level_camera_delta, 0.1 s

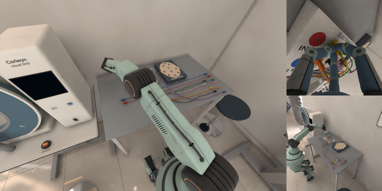R -92 569 636, 51 76 39, 61 -65 46, 3, tips 0 -4 144, 11 6 146, -11 5 146. Base. Head -22 52. Camera 629, 0 79 62, 100 0 0

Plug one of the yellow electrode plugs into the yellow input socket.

R501504500500500500501t500501499i475494485m524494485 B500500500
